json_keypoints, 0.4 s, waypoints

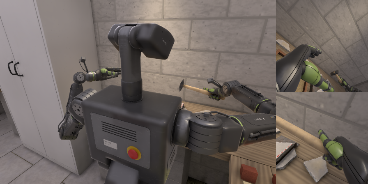R 623 -198 128, 10 41 -90, 99 7 15, 0, tips 64 97 77, 22 34 65, 6 35 56, -11 33 52, -28 42 69. L 405 316 323, 35 -94 0, -93 -35 6, 96, tips 15 12 123, 21 -106 124, 4 -106 125, -13 -107 122, -28 -104 102. Base. Camera -377 -230 603, 81 42 -41, 45 -89 -2
{"right": {"points": [610.5, -247.5, 236.4, 613.2, -198.7, 126.4, 633.0, -197.3, 129.4], "thumb": [64.5, 97.0, 77.4], "index": [21.5, 33.9, 65.4], "middle": [5.7, 34.5, 56.5], "ring": [-11.3, 32.7, 51.7], "little": [-28.1, 41.8, 68.6]}, "left": {"points": [362.3, 427.9, 323.0, 350.5, 295.2, 325.9, 458.8, 336.1, 319.2], "thumb": [15.0, 12.0, 123.1], "index": [21.1, -105.6, 124.2], "middle": [4.0, -106.2, 125.3], "ring": [-12.6, -106.9, 121.5], "little": [-28.1, -104.4, 102.2]}, "base": [0.0, 0.0, 0.000]}

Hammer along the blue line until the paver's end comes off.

{"right": {"points": [548.3, -249.4, 280.6, 554.4, -184.5, 179.4, 574.1, -184.0, 182.9], "thumb": [64.9, 95.8, 79.3], "index": [21.8, 34.6, 61.5], "middle": [5.6, 37.1, 55.8], "ring": [-11.5, 33.8, 48.6], "little": [-28.3, 42.2, 67.2]}, "left": {"points": [361.7, 427.7, 323.3, 349.9, 295.0, 326.1, 458.2, 336.0, 319.3]}, "base": [-0.1, 0.0, 0.000]}
